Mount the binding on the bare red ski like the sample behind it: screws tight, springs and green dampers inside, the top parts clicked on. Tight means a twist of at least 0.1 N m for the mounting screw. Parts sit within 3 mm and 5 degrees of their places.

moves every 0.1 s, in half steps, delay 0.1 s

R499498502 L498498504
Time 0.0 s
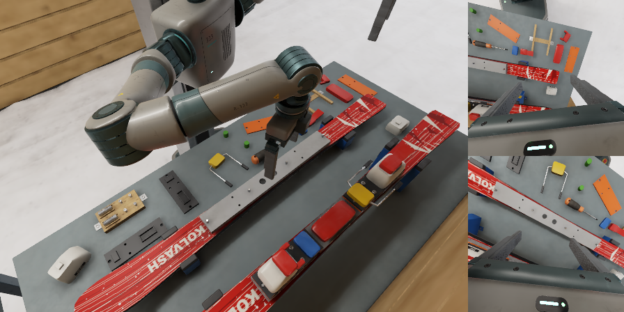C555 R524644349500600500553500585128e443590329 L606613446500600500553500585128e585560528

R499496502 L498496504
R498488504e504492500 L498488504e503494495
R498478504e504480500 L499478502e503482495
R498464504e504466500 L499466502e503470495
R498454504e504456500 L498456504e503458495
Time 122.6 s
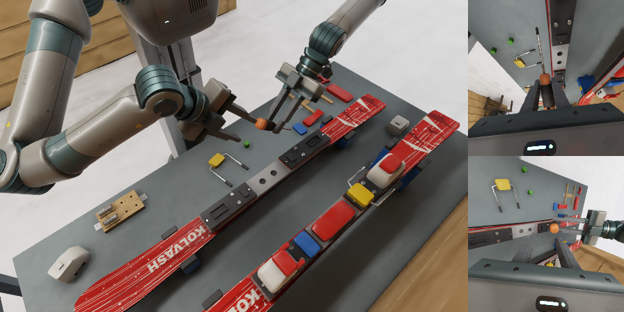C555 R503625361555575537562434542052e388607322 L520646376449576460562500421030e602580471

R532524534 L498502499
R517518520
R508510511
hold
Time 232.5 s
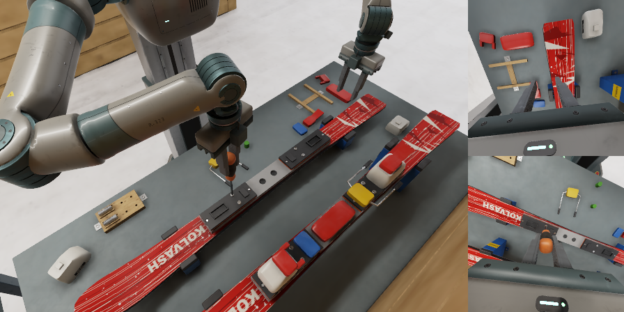C555 R490639339500600500562500579029e410581312 L595668435500600500562500422050e603570514

R498478499498442499500
R499484497500408500500
R500488496500382500500e502478496
R504488493500366500500e503460495
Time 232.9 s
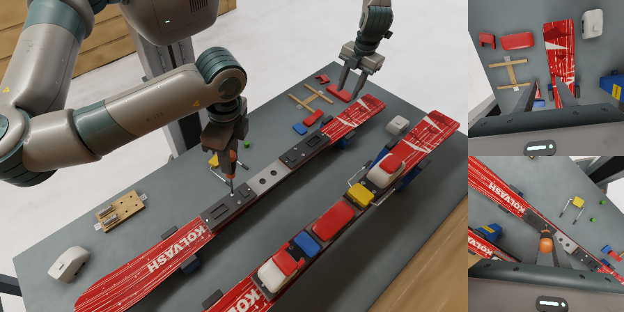C555 R491636339500600500530500595029e410578312 L595668435500600500562500422050e603570515

R504490491500360500500e503458495
R504490491500358500500e506466496
R504492491500356500500e504478497
R504492491498356499500
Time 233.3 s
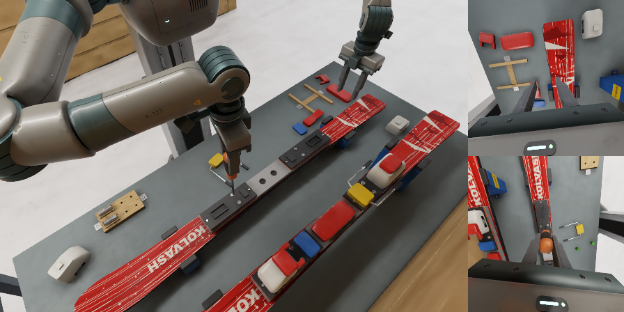C555 R492635337500600500444500583029e411571311 L595668435500600500562500422050e603570515

R505492489498356499500
R505494489498356499500
R505494489500354500500
R505496489500354500500
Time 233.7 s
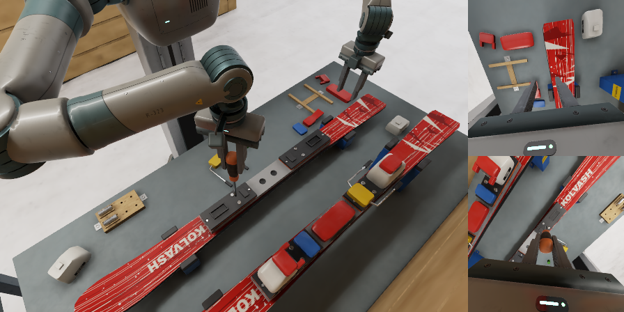C555 R493634335500600500403500526029e412570311 L595668435500600500562500422050e603570515

R505496489500354500500e504494500
R505498489500356500500e509492500
R505500489500358500500e509492500
R504504493500368500500e503496499
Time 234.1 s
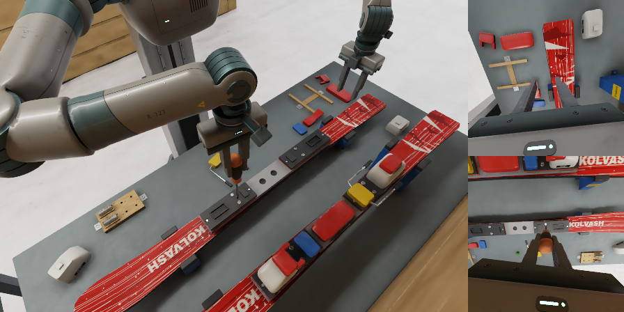C555 R494634333500600500416500446029e412569311 L595668435500600500562500422050e603570515

R503502495501390498500
R499506497501420498500
R496508498500454500500
R496508500500478500500
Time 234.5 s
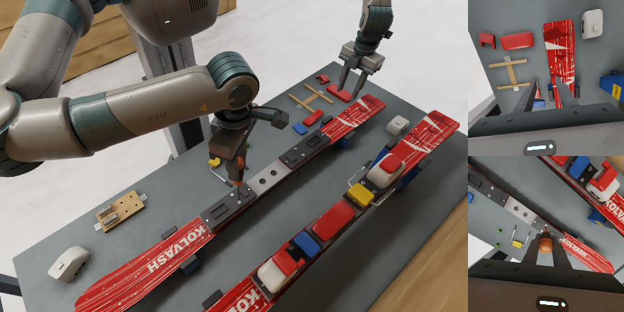C555 R495635332500600500461500408029e413568311 L596668435500600500562500422050e603570515

R497506501
R497504501
hold
R497500501
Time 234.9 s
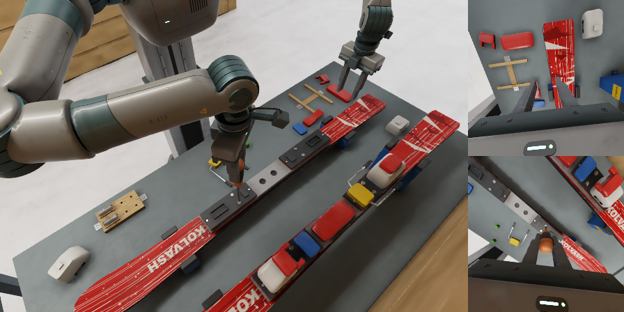C555 R495636332500600500467500406029e413569311 L596668435500600500562500422050e603570515

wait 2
R497502501
R497504501
R497506501
R497504501
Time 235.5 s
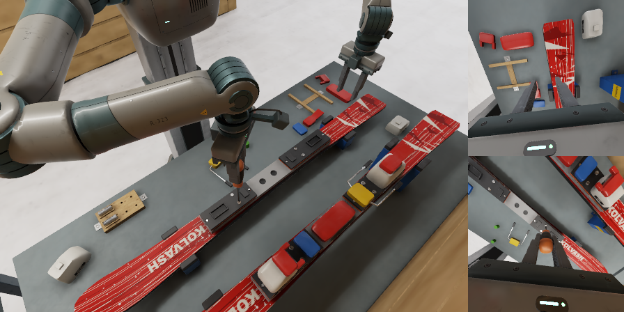C555 R495637332500600500466500406029e413569311 L595668435500600500562500422050e603570515

R497506501
R497506501
R497508501
R497508501498500499500
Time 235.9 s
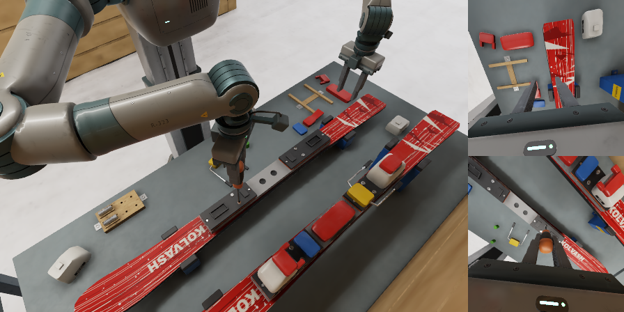C555 R495638332500600500466500406029e413570311 L595668435500600500562500422050e603570515

hold
hold
hold
R497508501500546500500
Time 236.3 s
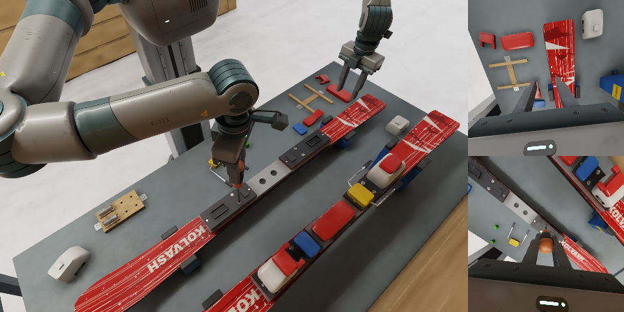C555 R495638332500600500466500406029e413570311 L595668435500600500562500422050e603570515

R497508501500594500500
R497508501498630499500
R497508501498644499500e502510501
R497508501499648497500
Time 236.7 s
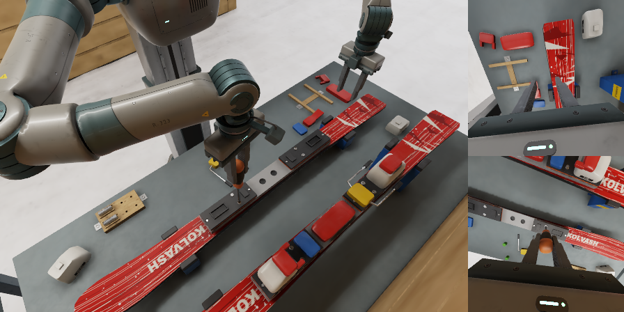C555 R495638332500600500426500433029e413571311 L595668435500600500562500422050e603570515

R497508501499650497500
R497508501501650498500
R498508499500650500500
R498508499500648500500e504514502
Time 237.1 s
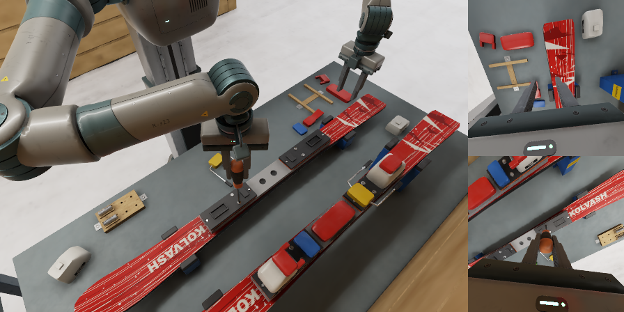C555 R495638333500600500401500511029e413573311 L595668435500600500562500422050e603570515

R497508501500648500500e504512502
R497508501498650499500e504512502
R497508501498650499500e499518502
R498508499500650500500e499518502
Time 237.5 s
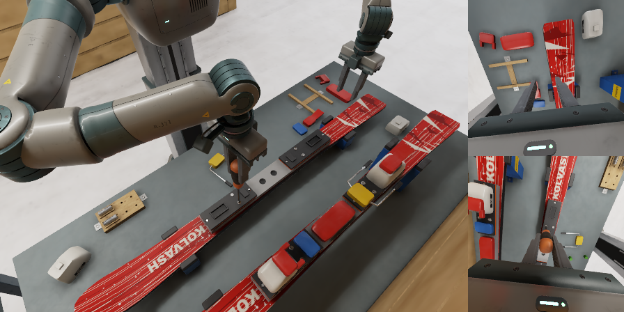C555 R496638333500600500443500582029e413574312 L595668435500600500562500422050e603570515

R498508499501650498500e501518503
R496508498501650498500e501516503
R496508500498650499500
R496508498498648499500
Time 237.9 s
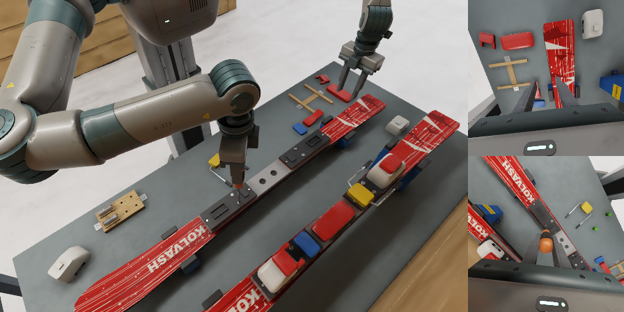C555 R496638332500600500523500597029e413576312 L595668435500600500562500422050e603570515

R496508498500648500500
R496508498501650498500
R496508500499650497500e496518503
R496508500498650499500e501516503
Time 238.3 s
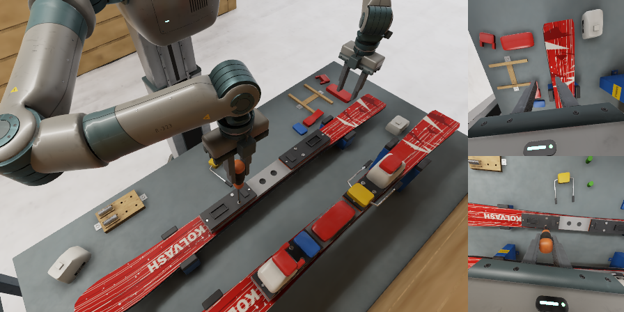C555 R496638332500600500593500538029e413579312 L595668435500600500562500422050e603570515

R496506500498650499500e501516503
R496506500500644500500
R496506500500606500500
R496506500501562498500
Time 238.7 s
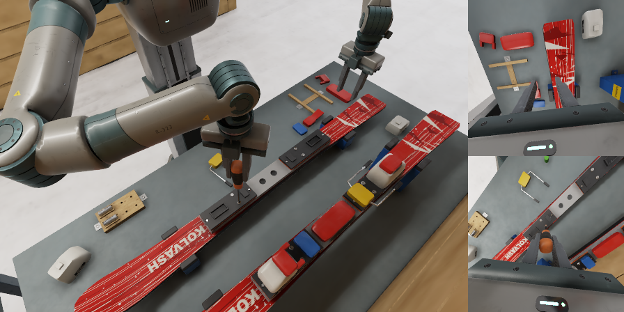C555 R496638332500600500594500467029e414581313 L595668435500600500562500422050e603570515

hold
hold
R497506501498502499500
hold
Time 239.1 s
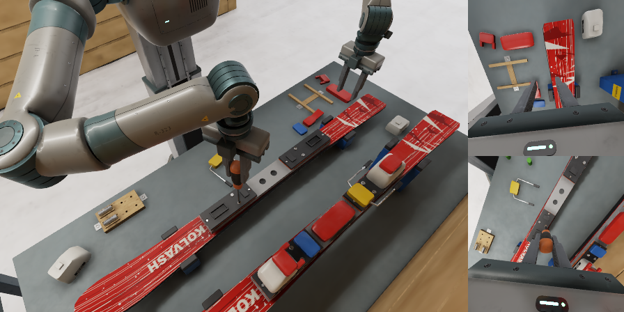C555 R495638332500600500587500451029e413582313 L595668435500600500562500422050e603570515

R497506501
R497502501500494500500
R496492500500480500500
R496486500500452500500
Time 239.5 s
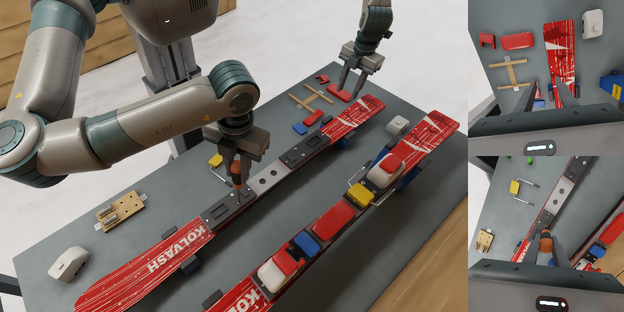C555 R496638332499600500589500454029e414582313 L596668435500600500562500422050e603570515

R496486500501414498500
R497490501498380499500e497484496
R497494501500360500500e504482497
R497496501500354500500
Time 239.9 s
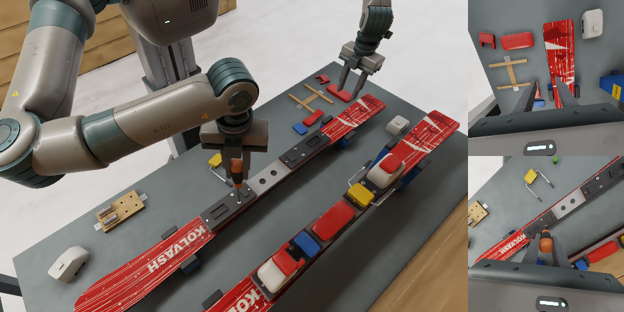C555 R495637332500600500599500510029e413579312 L595668435500600500562500422050e603570515

R499498502500352500500
R499500502500352500500
R499498502500350500500e505484498
R496498503500350500500
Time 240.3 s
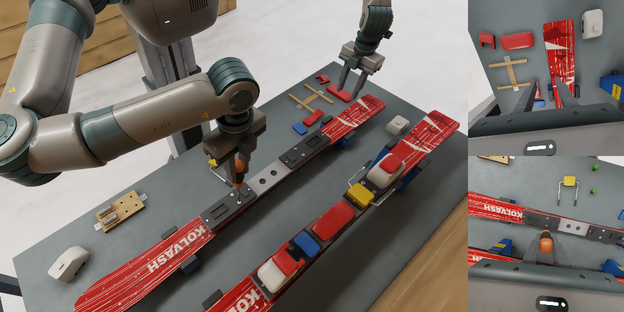C555 R496637332500600500567500575029e413578312 L596668435500600500562500422050e603570515

R496498503500350500500
R496498503498350499500
R497498501498350499500
R497498501498350499500
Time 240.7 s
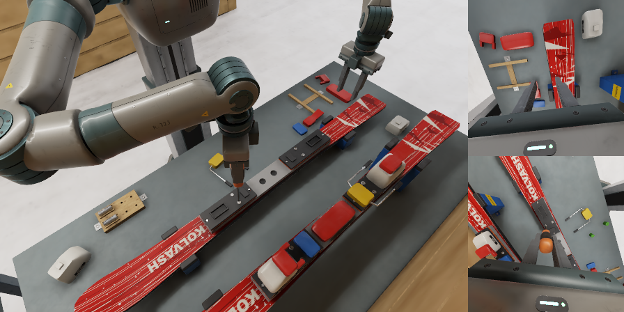C555 R496637333500600500477500597029e413575312 L595668435500600500562500422050e603570515

R496498500500350500500e503488499
R496498500500350500500
R496498500500350500500
R496498503500350500500
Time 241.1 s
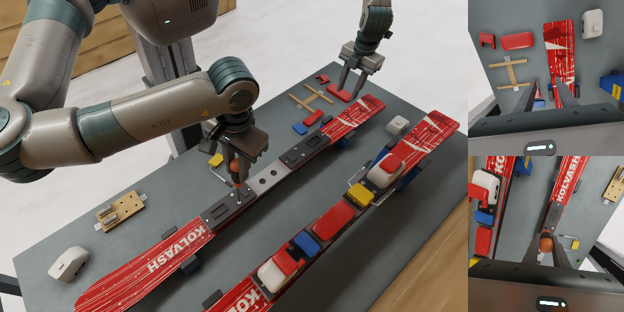C555 R495637332500600500411500546029e413574311 L595668435500600500562500422050e603570515

R496498503500350500500e503490499
R497498501500350500500
R497498501498350499500
R496498500500350500500
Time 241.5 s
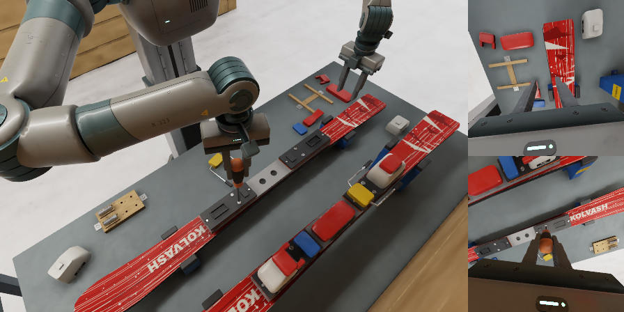C555 R495637332500600500404500473029e413572311 L595668435500600500562500422050e603570515

R496498500500350500500e503488499
R496502500500378500500
R497512501500436500500
R497516501501506498500
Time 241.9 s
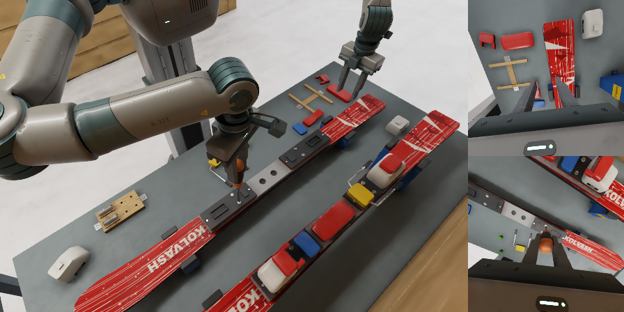C555 R495637332500600500451500413029e413571311 L595668435500600500562500422050e603570515

R497512501501572498500
R497506501500616500500
R497506501500640500500
R497506501500650500500
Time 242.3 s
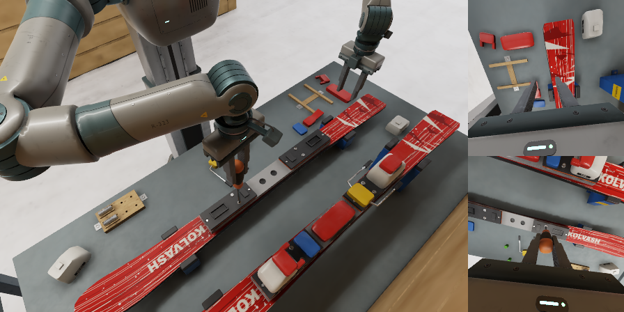C555 R495638333500600500416500446029e413573311 L595668435500600500562500422050e603570515

R497506501500652500500e504512502
R497506501500652500500
R497506501500652500500
R497506501500652500500
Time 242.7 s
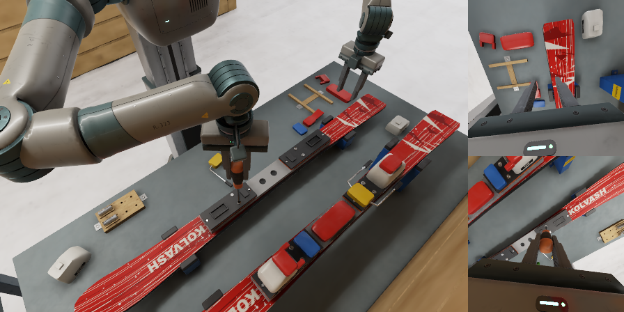C555 R495638333500600500404500528029e413574312 L595668435500600500562500422050e603570515

R497506501500652500500
R498506499500652500500e504512502
R498506499500652500500
R498506499500652500500
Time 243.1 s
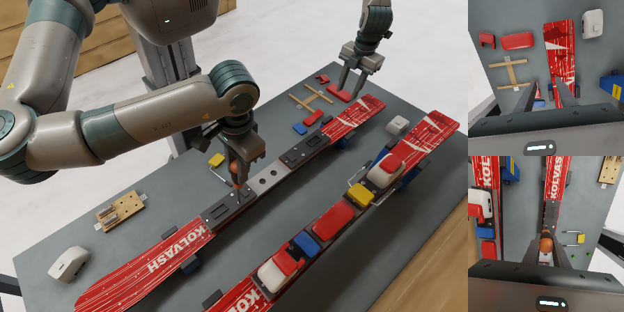C555 R496638332500600500458500591029e413576312 L595668435500600500562500422050e603570515

R496506500498652499500
R496506500498652499500
R496506500499652497500
R496506498501652498500e503518504
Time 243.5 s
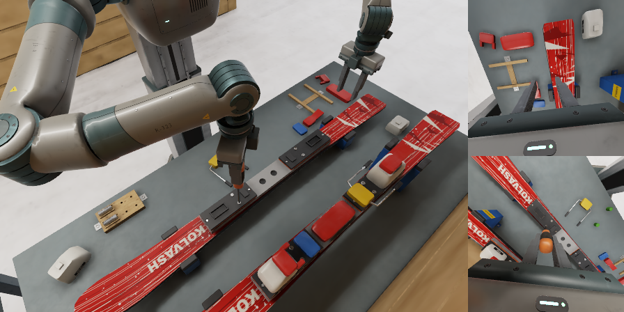C555 R496638332500600500531500595029e413578312 L596668435500600500562500422050e603570515

R496508498501652498500
R496508498500652500500
R496508500500652500500
R496508500500652500500e503516504
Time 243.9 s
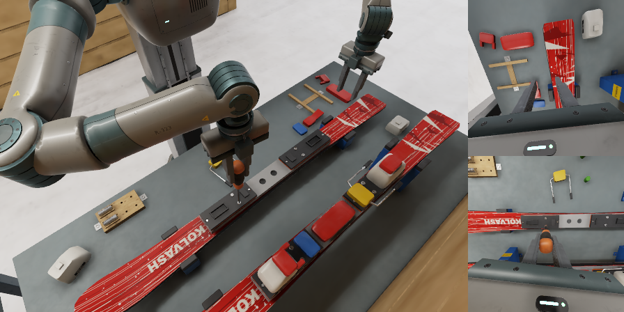C555 R496638332500600500596500529029e413581313 L595668435500600500562500422050e603570515

R496508500500652500500
R496508500500630500500
R496508500498586499500
hold
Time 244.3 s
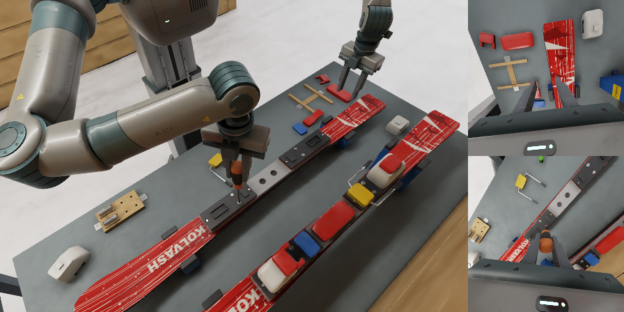C555 R495638332500600500592500461029e414583313 L595668435500600500562500422050e603570515

hold
hold
hold
R496498500501488498500
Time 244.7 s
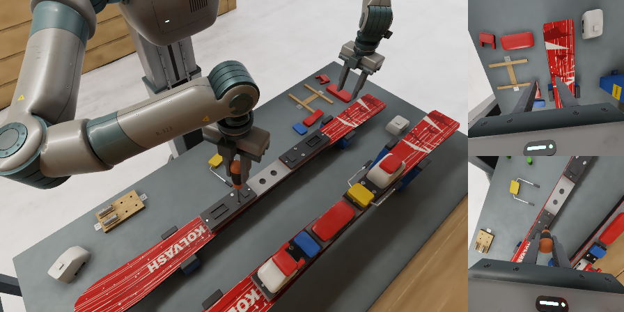C555 R495638332500600500587500451029e414584313 L595668435500600500562500422050e603570515

R496488500501468498500
R497488501500430500500
R497488501498392499500
R498492504498366499500
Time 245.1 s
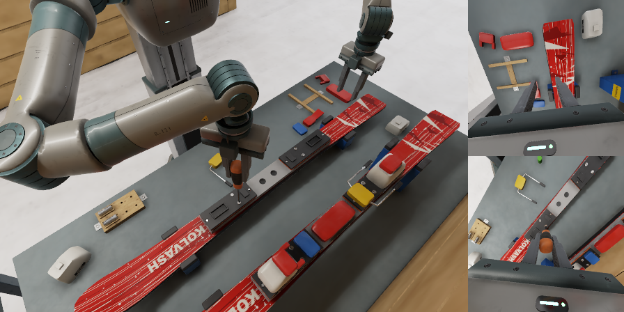C555 R495637332500600500598500482029e413582313 L596668435500600500562500422050e603570515

R496496503500356500500e504482497
R497498501500352500500
R498498499499350502500
R498498499500350500500
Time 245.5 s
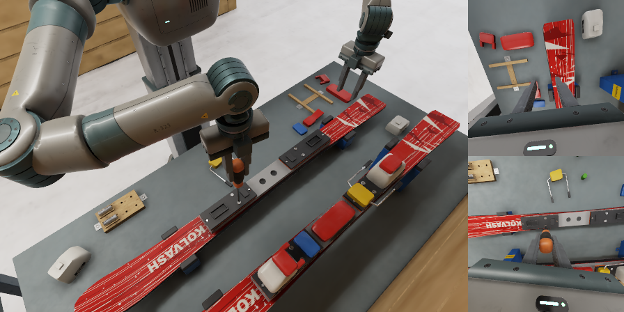C555 R495637332500600500586500552029e413580312 L595668435500600500562500422050e603570515

R499498502500350500500
R496498503500350500500e501488498
R496498503498350499500
R496496503498350499500
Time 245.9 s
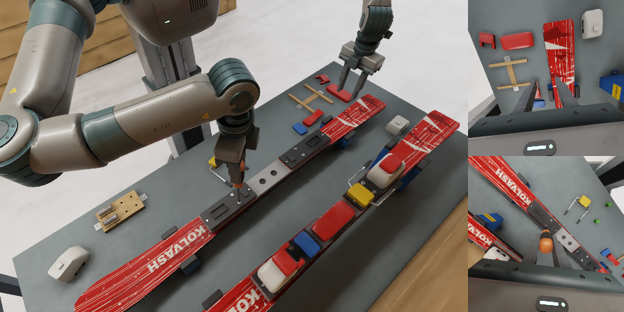C555 R496637332500600500506500600029e413578312 L596668435500600500562500422050e603570515

R496498503500350500500
R496498503500350500500e501486498
R497498501500350500500
R497498501498350499500
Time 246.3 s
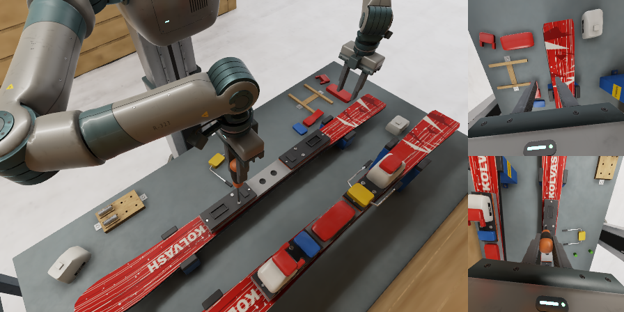C555 R495637333500600500436500577029e413576312 L595668435500600500562500422050e603570515

R496498500498350499500
R496498500498350499500
R496498500500350500500
R497498501500350500500e501488498
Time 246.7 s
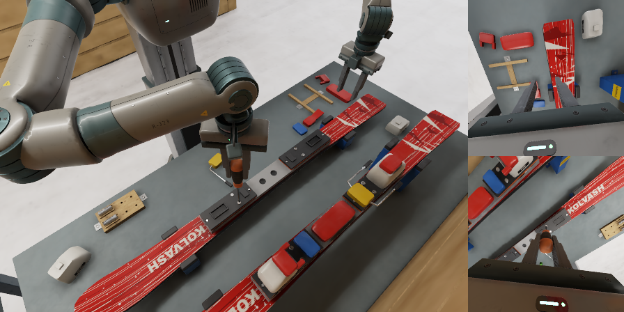C555 R495637332500600500400500492029e413574312 L595668435500600500562500422050e603570515

R497498501500350500500
R497498501500350500500
R496498500500360500500
R496508500500412500500
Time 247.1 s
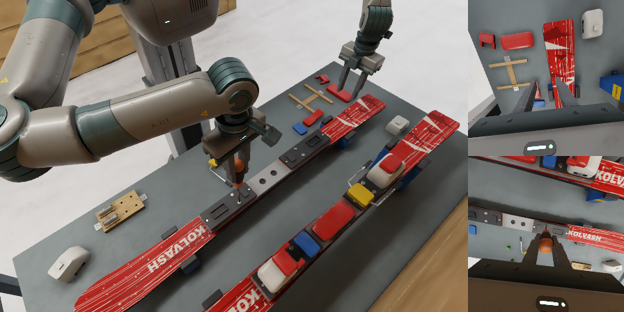C555 R495637332500600500440500420029e413572311 L596668435500600500562500422050e603570515

R496516500500476500500
R497516501500550500500e502510501
R497508501500602500500e502508501
R499508502500634500500e502510501
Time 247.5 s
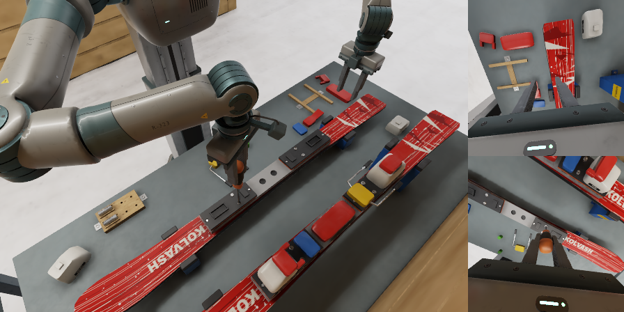C555 R495638332500600500434500425029e413573311 L595668435500600500562500422050e603570515

R499508502500646500500
R499508502500650500500
R497508501501652498500
R497508501501652498500
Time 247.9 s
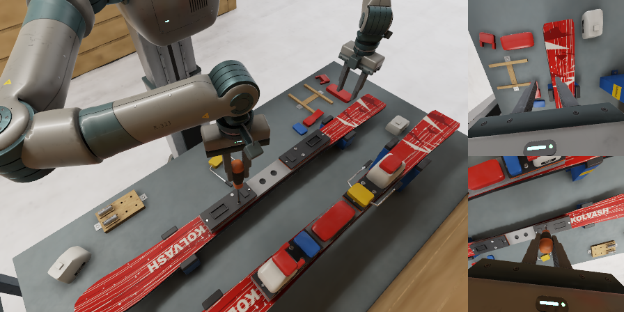C555 R495638333500600500400500498029e413575312 L595668435500600500562500422050e603570515

R497508501501652498500
R497508501500652500500e505514503
R498508499500652500500
R498508499500652500500
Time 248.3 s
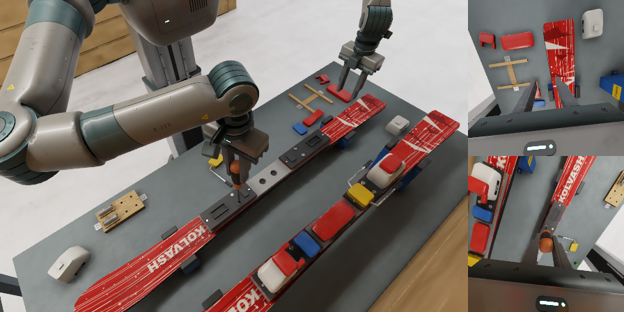C555 R495639333500600500433500574029e413577312 L595668435500600500562500422050e603570515

R497508501500652500500
R497508501498652499500
R497508501500652500500
R496508498500652500500e501518503
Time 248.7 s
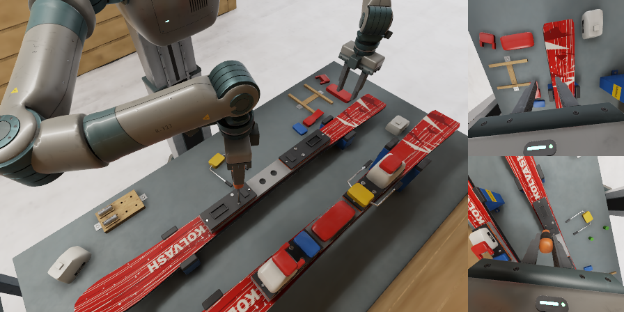C555 R496639333500600500512500599029e414580312 L595668435500600500562500422050e603570515

R496508498501652498500e501514503
R496508500501652498500
R496508500500652500500
R496508500500652500500
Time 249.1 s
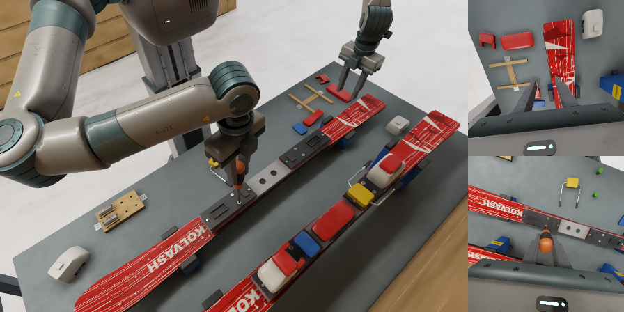C555 R496639332500600500583500556029e413582313 L595668435500600500562500422050e603571515

R496508500500652500500
R496508500501652498500
R495508502501644498500
R496508500501604498500
